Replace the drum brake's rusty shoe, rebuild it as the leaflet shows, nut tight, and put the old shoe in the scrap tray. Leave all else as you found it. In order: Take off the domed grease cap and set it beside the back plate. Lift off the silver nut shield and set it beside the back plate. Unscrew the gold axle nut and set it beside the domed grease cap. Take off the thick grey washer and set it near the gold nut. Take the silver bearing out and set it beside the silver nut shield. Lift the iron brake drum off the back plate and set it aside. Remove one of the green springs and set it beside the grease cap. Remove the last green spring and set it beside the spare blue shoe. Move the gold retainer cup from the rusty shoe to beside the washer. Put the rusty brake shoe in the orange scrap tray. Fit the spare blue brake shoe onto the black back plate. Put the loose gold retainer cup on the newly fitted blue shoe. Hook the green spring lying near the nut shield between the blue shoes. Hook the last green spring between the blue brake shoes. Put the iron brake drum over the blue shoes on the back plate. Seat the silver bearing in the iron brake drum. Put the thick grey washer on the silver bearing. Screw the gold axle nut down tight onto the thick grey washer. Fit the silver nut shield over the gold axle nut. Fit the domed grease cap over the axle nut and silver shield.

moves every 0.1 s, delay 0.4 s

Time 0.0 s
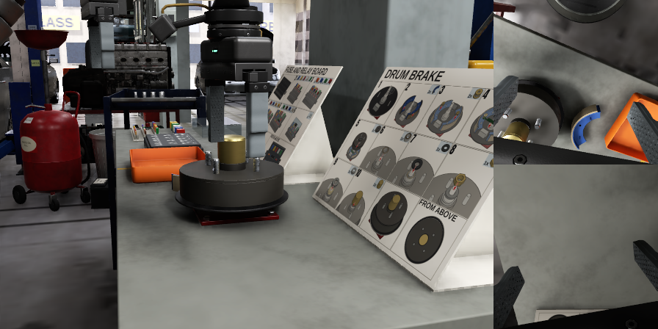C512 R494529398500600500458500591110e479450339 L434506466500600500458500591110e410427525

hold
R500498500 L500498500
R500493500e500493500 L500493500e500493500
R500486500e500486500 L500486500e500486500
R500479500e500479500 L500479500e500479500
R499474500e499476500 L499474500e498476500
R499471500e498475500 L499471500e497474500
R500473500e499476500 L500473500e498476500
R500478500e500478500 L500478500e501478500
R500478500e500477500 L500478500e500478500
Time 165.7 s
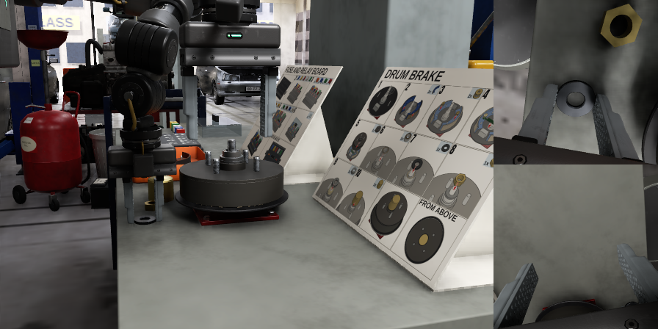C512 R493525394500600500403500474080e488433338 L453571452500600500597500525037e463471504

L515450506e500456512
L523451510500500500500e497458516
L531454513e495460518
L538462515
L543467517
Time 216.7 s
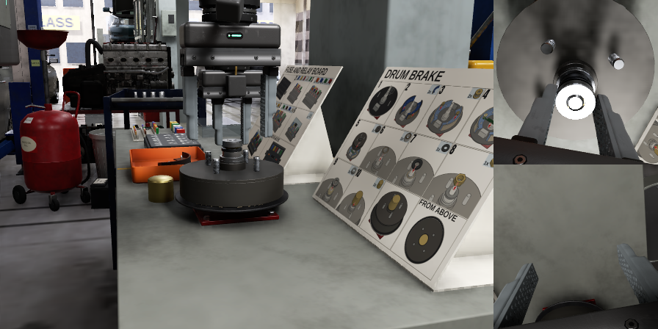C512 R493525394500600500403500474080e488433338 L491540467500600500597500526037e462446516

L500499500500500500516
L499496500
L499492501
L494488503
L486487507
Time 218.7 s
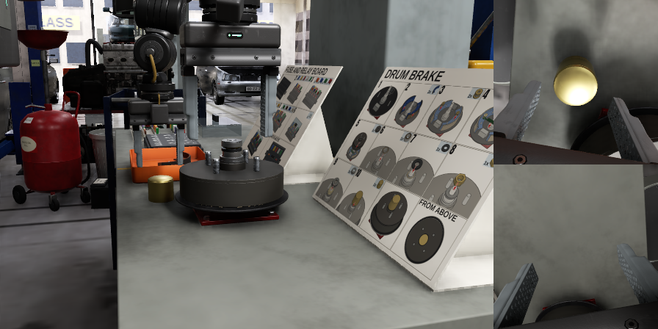C512 R493525394500600500403500474080e488433338 L454555487500600500597500526068e456456540

L500503500
L500507499
L499517499
L500524500500499500500
L500525501
L500519501
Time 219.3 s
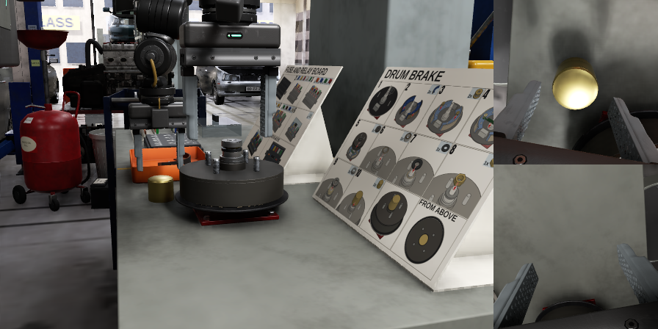C512 R493525394500600500403500474080e488433338 L454556487500600500597500526068e456458540

L499511500
L499505499
hold
L500500500
L500500501500500500460
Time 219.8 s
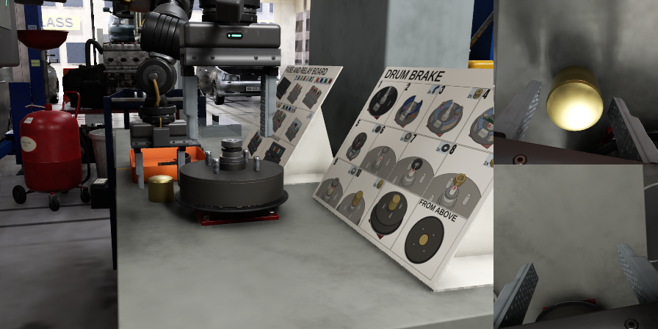C512 R493525394500600500403500474080e488433338 L454566487500600500596500526068e456466540

L500500501500500500460
L500500500500500500460
L500500500500500500460
L500500500500500500490
L500500500500500500490
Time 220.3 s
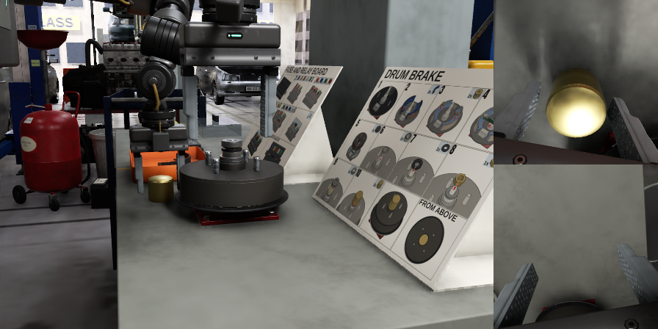C512 R493525394500600500403500474080e488433338 L454567487500600500596500526068e456467539

L500500500500500500490
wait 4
L500497500
L500492500
L502478499
L504464497e503468498
L510452494e502458495
L517449490e502453491
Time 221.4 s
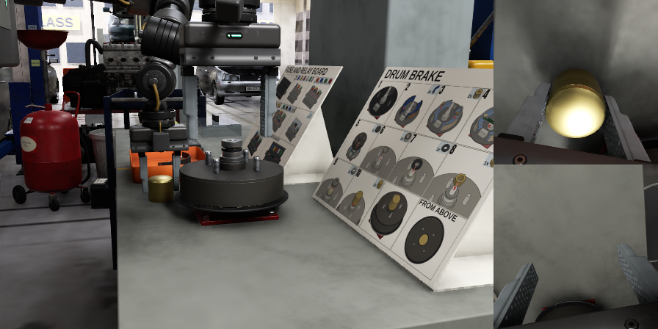C512 R493525394500600500403500474080e488433338 L454567487500600500596500526050e456467540

L526450486e501459489
L533454483e502464483
L538462479e503470480
L542467477
L546475475
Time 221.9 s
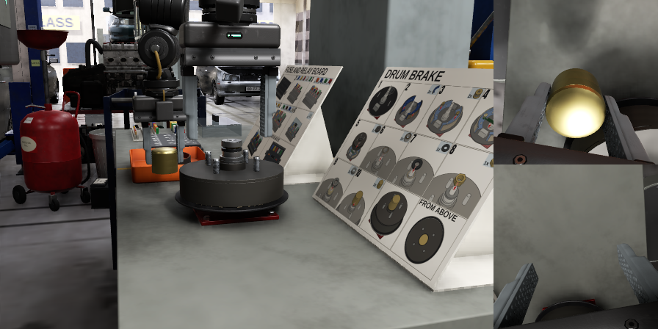C512 R492525394500600500403500474080e488433338 L458550485500600500596500526050e456452538

L547480475
L543488477
L535495481
L521504489
L509509496
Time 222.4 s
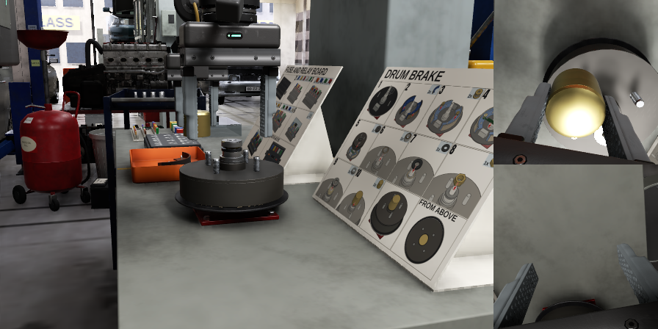C512 R493525394500600500403500474080e488433338 L477531474499600500596501526050e458438527

L501509500
L500505501
hold
hold
hold
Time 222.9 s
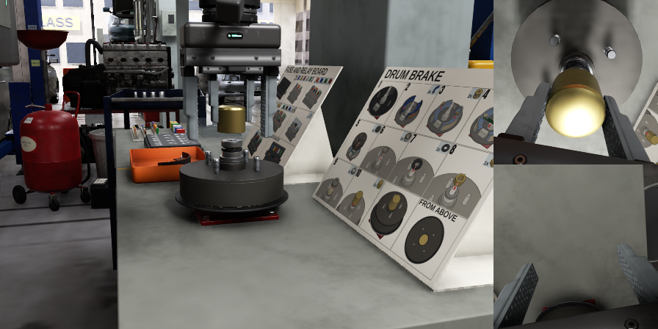C512 R493525394500600500403500474080e488433338 L491530467500600500596500526050e461438515

L499502500
L499505500
L499512500500501500500
L500517500
L500520500
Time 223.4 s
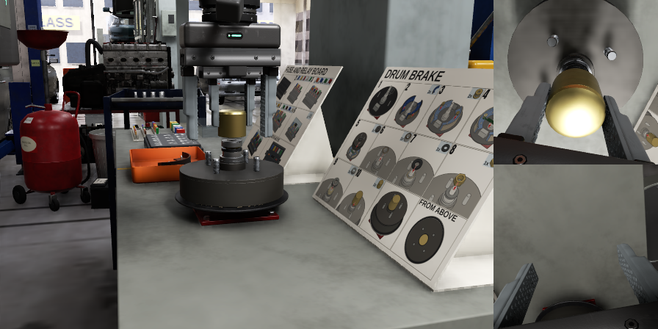C512 R493525394500600500403500474080e488433338 L491531467500600500596500526050e461439515

L500520500
L500518501
L500514501
L500511499
L500509499
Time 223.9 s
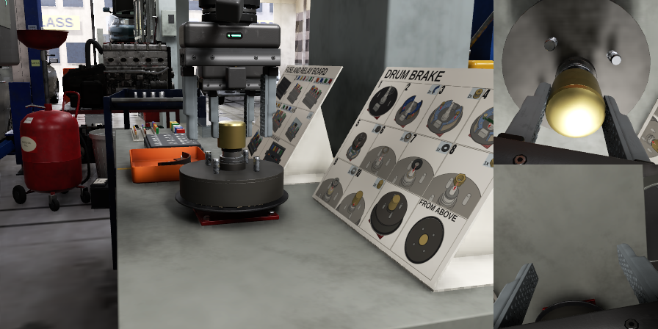C512 R493525394500600500403500474080e488433338 L491537467500600500597500525050e462444515

L500507499
L500508499
hold
hold
L500505499e500499498
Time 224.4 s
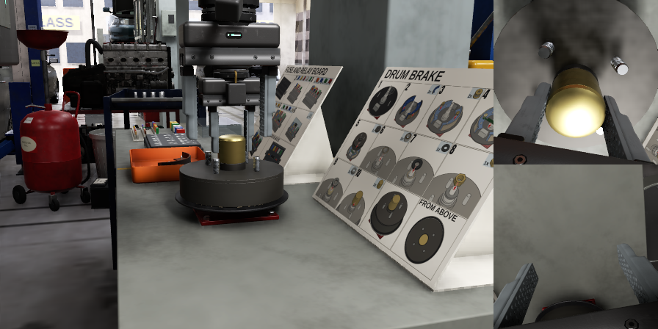C512 R492525394500600500404500474080e488433338 L491543467500600500597500526050e463448515

L500503499
L500500499
L500498499
L500497499
hold
hold
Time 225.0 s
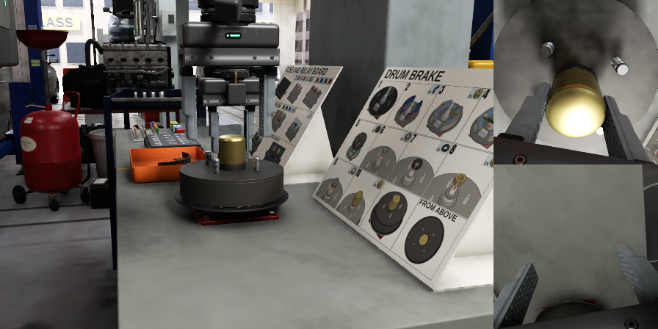C512 R492525394500600500404500474080e488433338 L491543467500600500597500526050e462447514

L500497499500500500518
hold
hold
hold
hold
hold
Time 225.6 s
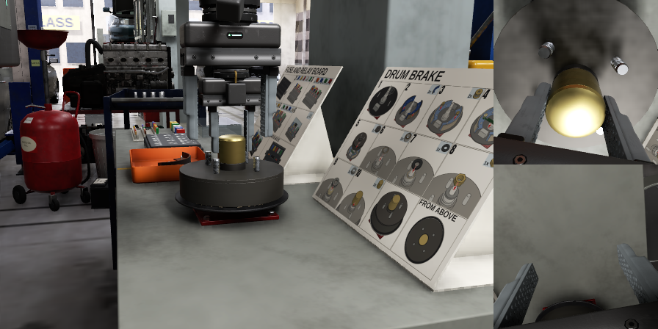C512 R493525394500600500403500474080e488433338 L491543467500600500597500526050e462447515

L500499500
L500496500
L500486500
L499475500
L498469505
L494473512
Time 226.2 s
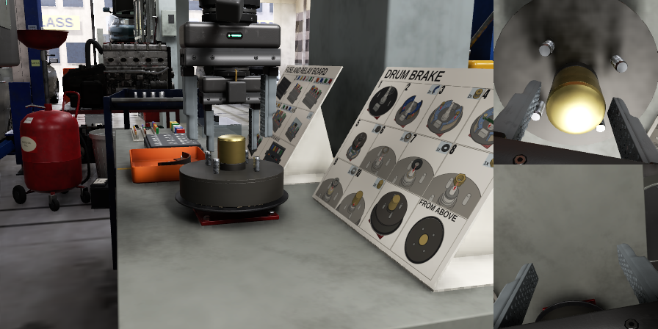C512 R493525394500600500403500474080e488433338 L491542467500600500597500526068e462447514

L489477525500500500532
L483479539
L480479549e481480548
L477479553
L478481551e474478546
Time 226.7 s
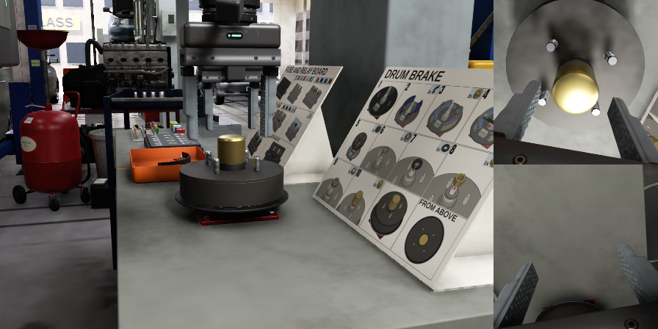C512 R493525394500600500403500474080e488433338 L490532468500600500597500526068e461440517

L480485545e473477538
L484490536e478482528
L489496524
L494501514
L498503506
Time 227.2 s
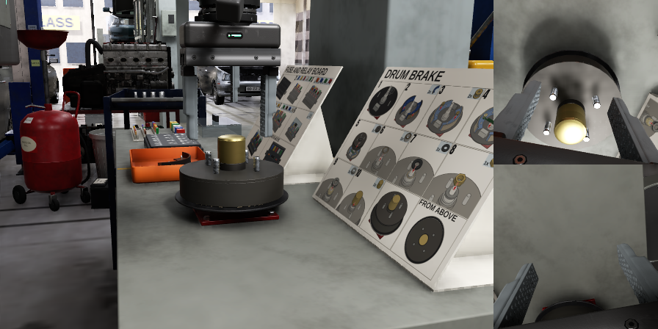C512 R493525394500600500404500474080e488433338 L481522490501600500597499526068e451430540

hold
L500501499
hold
hold
hold
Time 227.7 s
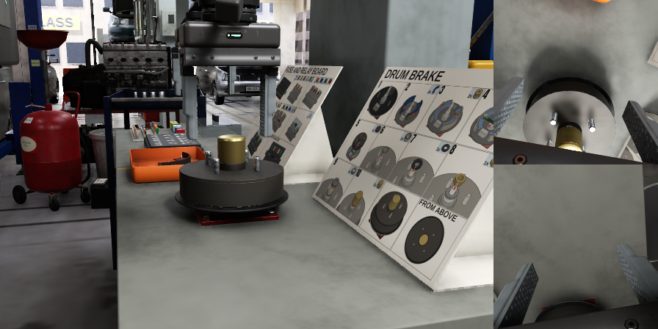C512 R493525394500600500403500474080e488433338 L476520502500600500597500526100e444426549

hold
hold
hold
hold
hold
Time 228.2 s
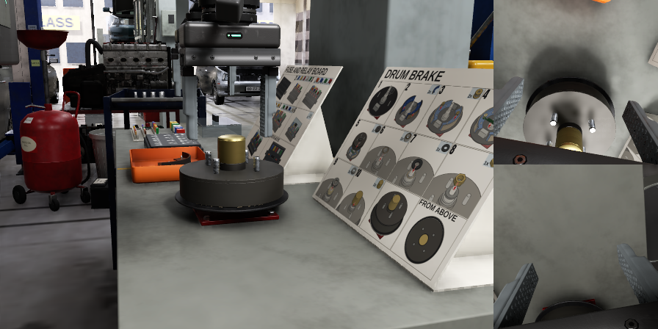C512 R493525394500600500403500474080e488432338 L476520501500600500597500526100e445427549

hold
hold
hold
hold
hold
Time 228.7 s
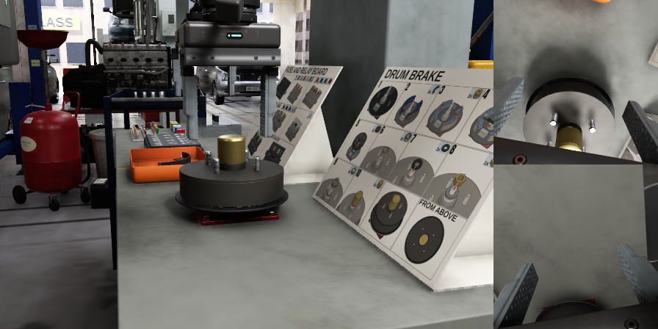C512 R493525394500600500403500474080e488432338 L476520501500600500597500526100e445427549

done
